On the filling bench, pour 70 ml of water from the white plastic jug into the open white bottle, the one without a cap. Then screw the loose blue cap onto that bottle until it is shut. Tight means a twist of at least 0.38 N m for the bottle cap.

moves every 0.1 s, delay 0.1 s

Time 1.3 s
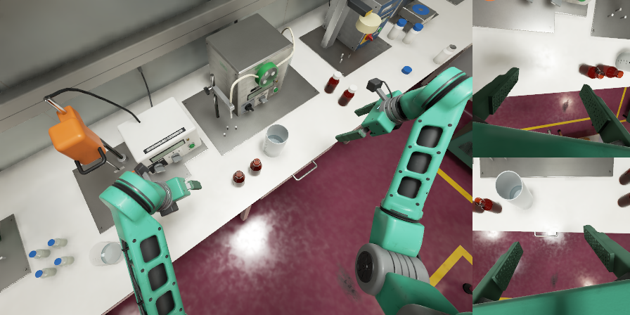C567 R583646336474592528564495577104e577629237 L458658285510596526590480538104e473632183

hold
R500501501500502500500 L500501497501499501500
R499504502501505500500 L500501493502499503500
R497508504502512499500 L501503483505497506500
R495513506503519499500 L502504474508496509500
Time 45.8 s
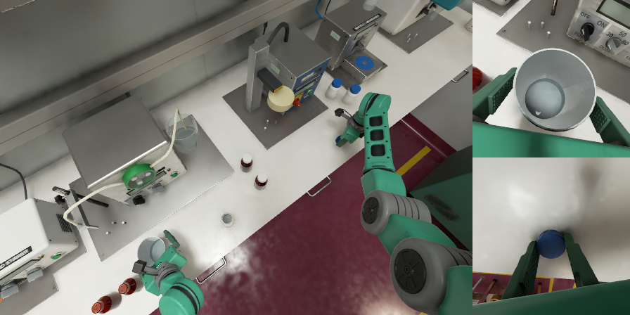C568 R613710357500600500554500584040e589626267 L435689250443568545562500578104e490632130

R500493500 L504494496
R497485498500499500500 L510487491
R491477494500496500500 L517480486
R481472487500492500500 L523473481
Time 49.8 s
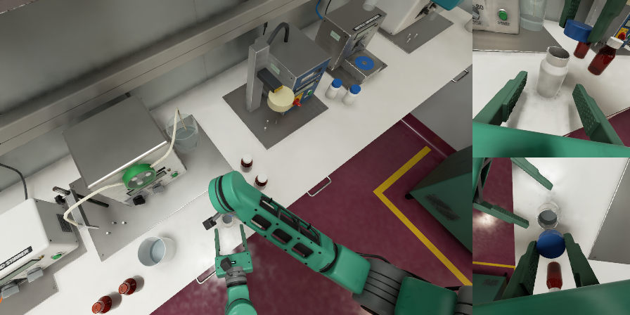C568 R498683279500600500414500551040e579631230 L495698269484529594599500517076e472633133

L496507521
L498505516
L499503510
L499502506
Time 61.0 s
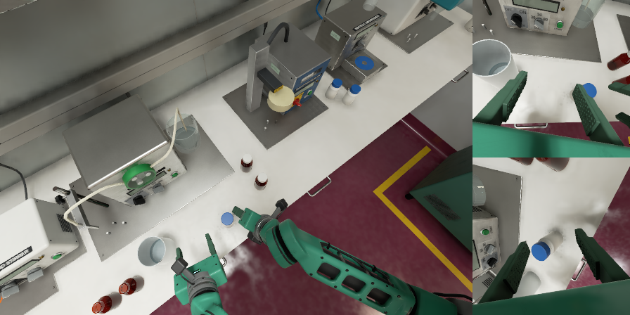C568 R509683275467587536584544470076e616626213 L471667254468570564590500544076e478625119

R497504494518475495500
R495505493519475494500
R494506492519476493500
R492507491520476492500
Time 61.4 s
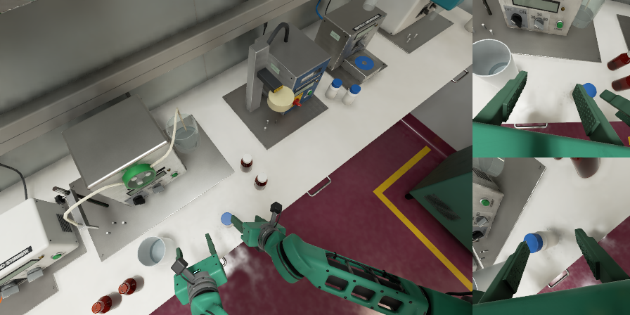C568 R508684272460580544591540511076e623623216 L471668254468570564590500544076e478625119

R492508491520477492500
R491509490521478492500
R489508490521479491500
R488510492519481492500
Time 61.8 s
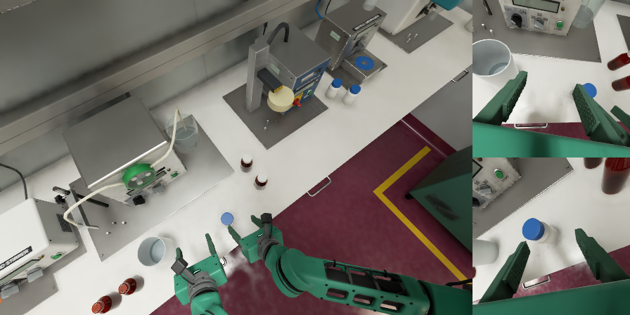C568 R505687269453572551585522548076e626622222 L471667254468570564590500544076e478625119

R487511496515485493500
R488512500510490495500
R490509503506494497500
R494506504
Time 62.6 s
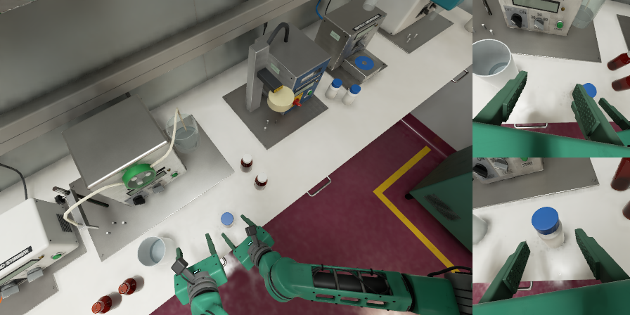C568 R498693268447564556573500569076e622625227 L471667254468570564590500544076e478625119

hold
hold
R498502502
R496505504
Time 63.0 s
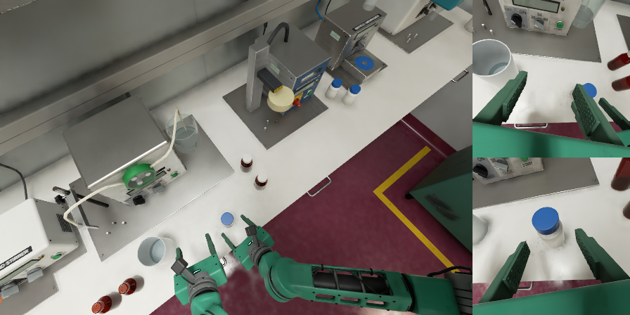C568 R498693268447564556573500569076e622625227 L471667254468570564590500544076e478625119

R493510508
R490514511
R487516514
R487516514
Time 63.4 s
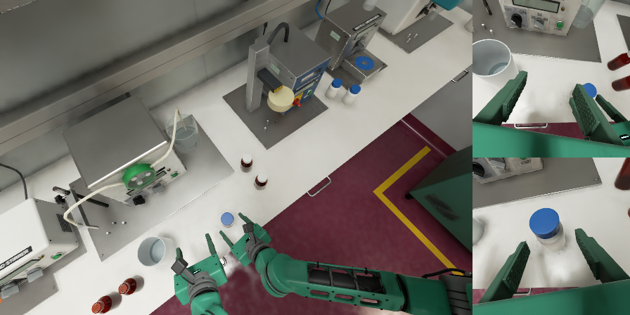C568 R496696271447564556573500569076e619627225 L471668254468570564590500544076e478625119

R490513512
R493510508
R496507505
R497504503
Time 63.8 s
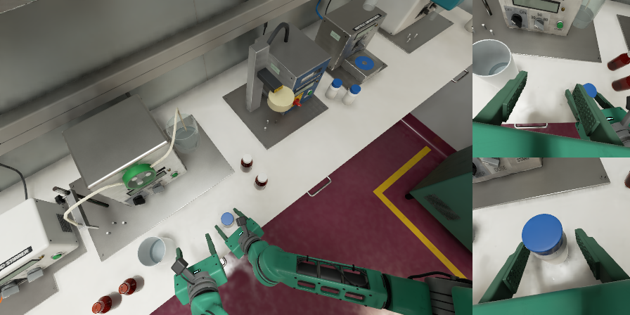C568 R492701275447564556573500569076e613630223 L471667254468570564590500544076e478625119

hold
hold
hold
R500500500500500500460
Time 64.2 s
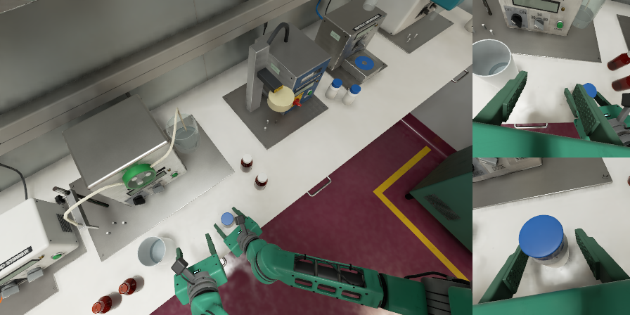C568 R491703276447564556573500569076e612631223 L471667254468570564590500544076e478625119

R500500500500500500460
R500500500500500500460
hold
hold
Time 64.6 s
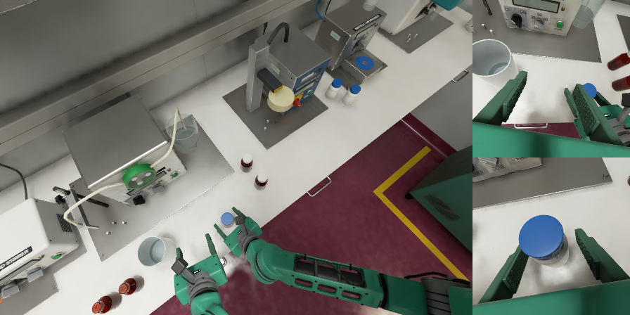C568 R491703276447564556573500569076e612631223 L471667254468570564590500544076e478625119

R500500500500500500463
hold
hold
hold
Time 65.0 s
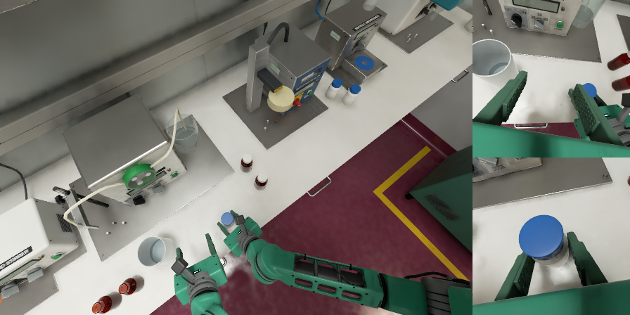C568 R491703276447564556573500569050e612631223 L471667254468570564590500544076e478625119

hold
hold
hold
hold
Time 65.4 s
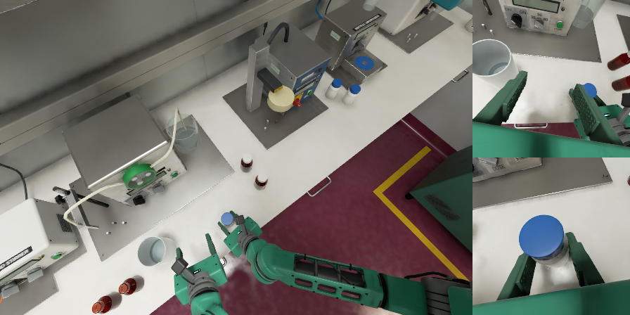C568 R491703276447564556573500569046e612631223 L471667254468570564590500544076e478625119

hold
R500496500
R501491500
R505485503500502500500
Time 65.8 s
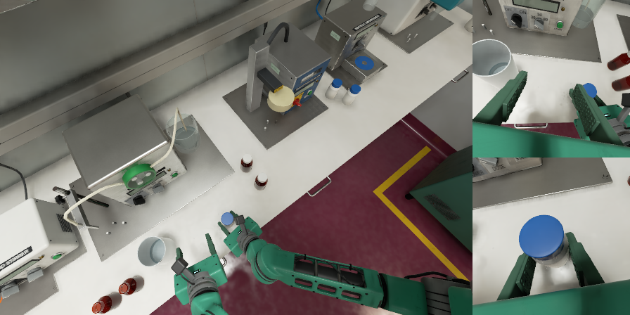C568 R491702276448565556573500569046e612631223 L471668254468570564590500544076e478625119

R513483506500505500500
R527484512500510500500
R540489518500514500500
R551495523501518500500
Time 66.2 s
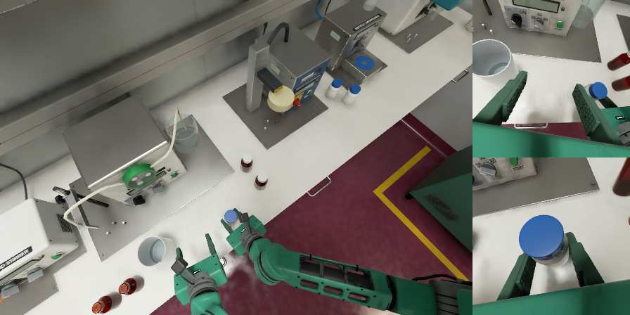C568 R496696278451565558577500564046e615629222 L471667254468570565590500544076e478625119

R556498525501520500500
R556500525501521500500
R554500525500521500500
R552500524500522500500
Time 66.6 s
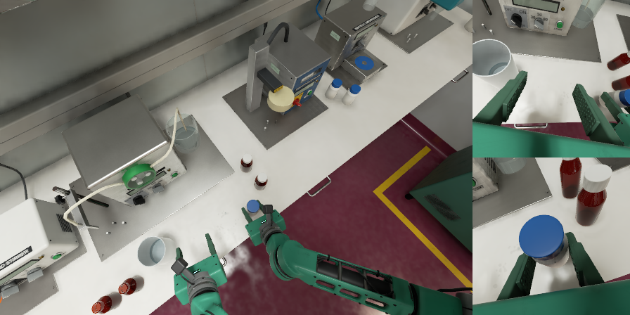C568 R516695287466564569590500544046e622624215 L471668254468570565590500544076e478625119

R551500524501522500500
R551500524501522499500
R552500524500521499500
R550500523500521500500
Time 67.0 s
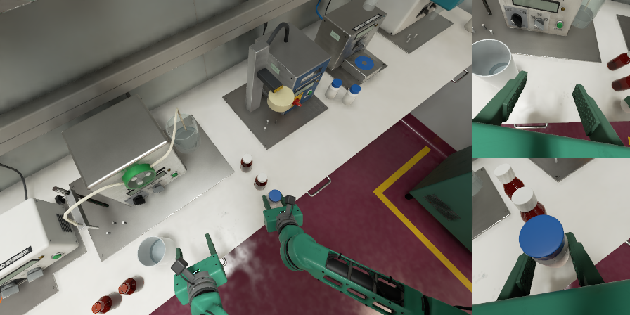C568 R535695297487564575599500517046e622622207 L471668254468570565590500544076e478625119

R551500523501522500500
R551500524501522499500
R551500525500521499500
R553500526500521500500
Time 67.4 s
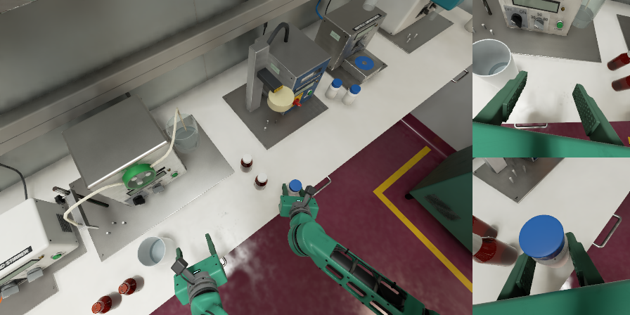C568 R552695304505564576600500493046e614622197 L471667254468570564590500544076e478625119

R554500527500521500500
R556500529501521499500
R557500530500520499500
R556499530500519499500
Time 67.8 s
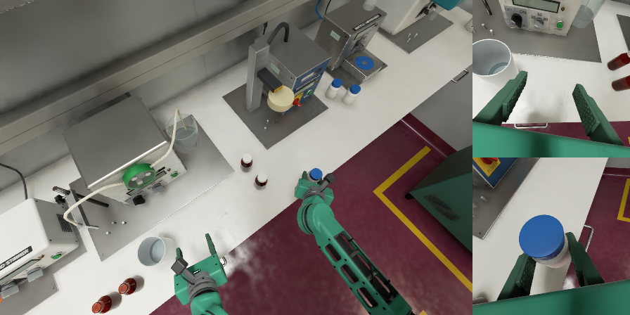C568 R575695316528565571593500463046e599625192 L471667254468570564590500544076e478625119

R556499531500517500500
R555499532500515500500
R555499533500514500500
R553499533500512499500
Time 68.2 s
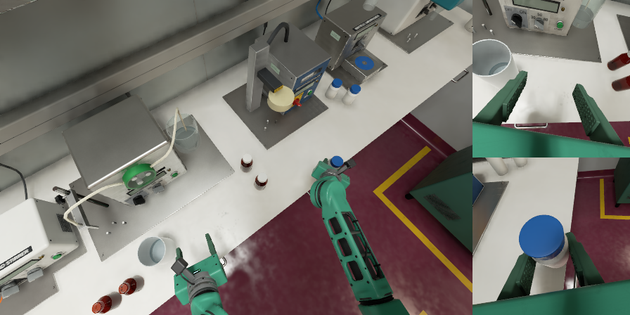C568 R596696328543565563582500443046e585631198 L471667254468570565590500544076e478625119

R552499534500511499500
R551499535500509499500
R551499536500508500500
R550499537500506500500
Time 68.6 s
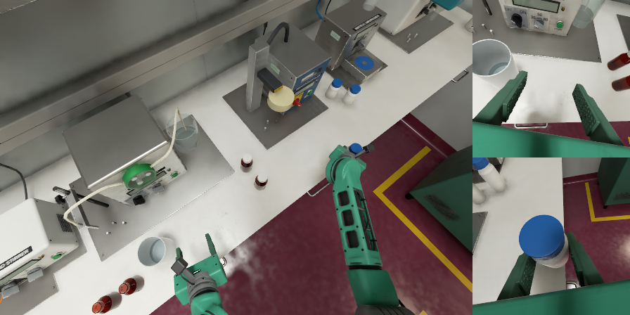C568 R616696340553565555573500431046e578635213 L471667254468570565590500544076e478625119

R550499537501506500500
R549499538
R549499539500503499500
R549499540500503500500
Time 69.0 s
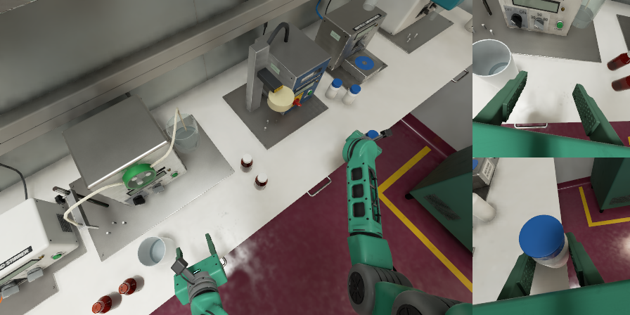C568 R635696354557564552567501426046e579637231 L471667254468570565590500544076e478625119

R547499540500502500500
R544500538
R539503535
R530507528500500500500
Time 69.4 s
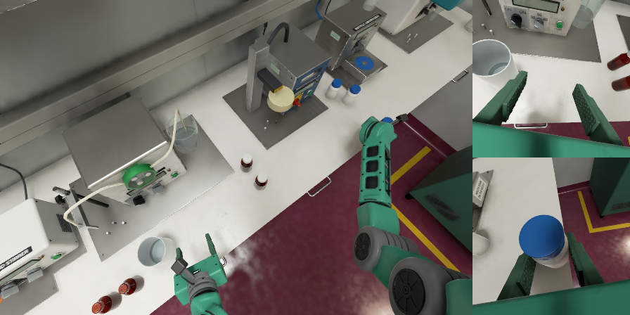C568 R651696367558564550565500424046e586635250 L471667254468570565590500544076e478625119

R520511519
R510514510
R503513504
R500509502
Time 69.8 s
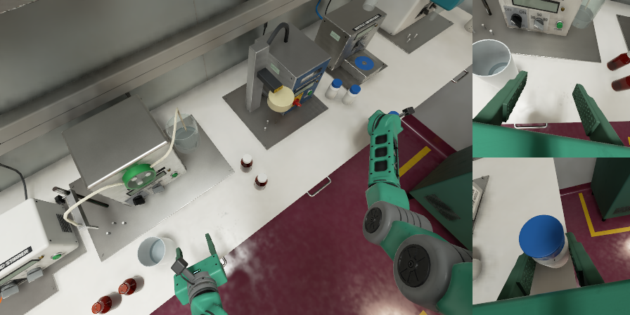C568 R662700377558565549565500424046e592630262 L471667254468570565590500544076e478625119

R499504501
R500501501
hold
hold
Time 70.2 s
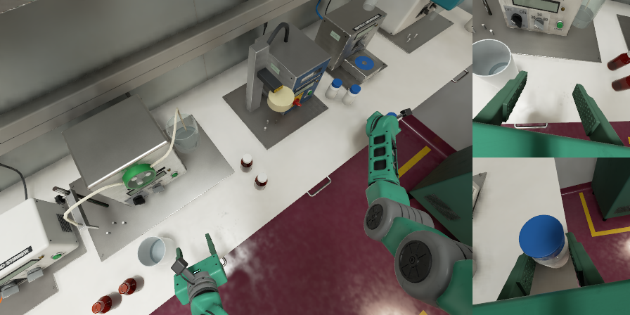C568 R662702377558564550565500424046e592630263 L471668254468570564590500544076e478625119

R500500500500500500530
hold
hold
hold
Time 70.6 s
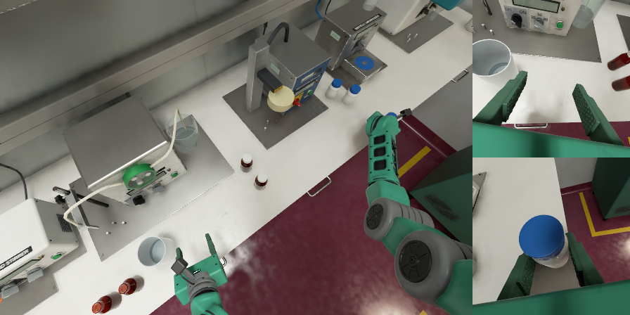C568 R662703377558564550565500424046e592630263 L471668254468570564590500544076e478625119

hold
hold
hold
hold
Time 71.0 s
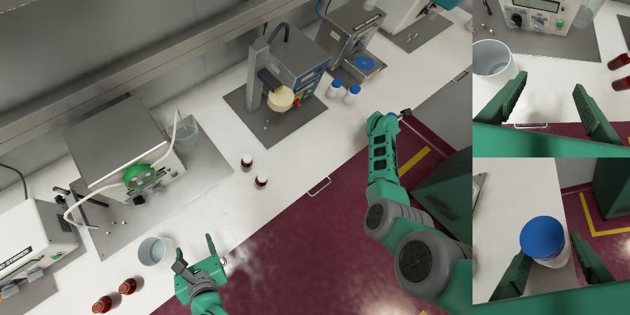C568 R662702377558564550565500424059e592630263 L471668254468570564590500544076e478625119

hold
hold
R498499499
R496496497
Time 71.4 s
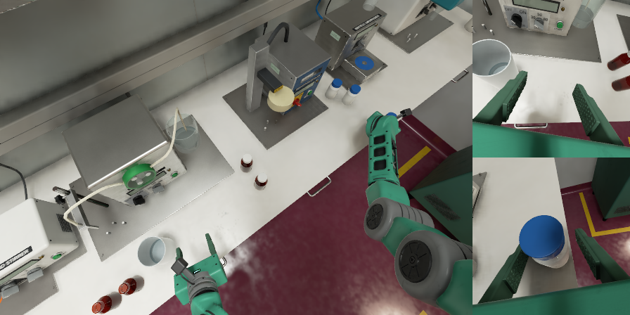C568 R662702377558564550565500424076e592630263 L471668254468570564590500544076e478625119

R491491492
R486484487
R480477481
R476470476
